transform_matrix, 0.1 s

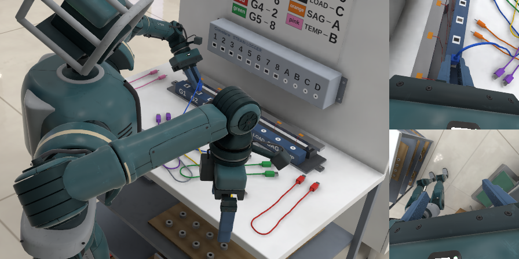R 311 -366 411, 0 0 -100, 0 -100 0, 110. L 354 652 76, 47 -53 -70, -74 -67 1, 15. Base. Camera 171 -1109 1090, 9 82 -56, 100 -5 8
right matrix: 1.000 0.001 0.000 0.311 0.001 -1.000 0.000 -0.366 0.000 0.000 -1.000 0.411; gripper: 0.110
left matrix: 0.476 -0.742 0.472 0.354 -0.517 -0.670 -0.532 0.652 0.711 0.009 -0.703 0.076; gripper: 0.015
base: 0.000 0.000 0.000

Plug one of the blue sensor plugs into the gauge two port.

right matrix: 1.000 0.001 0.000 0.312 0.001 -1.000 0.000 -0.366 0.000 0.000 -1.000 0.412
left matrix: 0.479 -0.744 0.466 0.353 -0.519 -0.668 -0.533 0.652 0.708 0.013 -0.707 0.069; gripper: 0.000
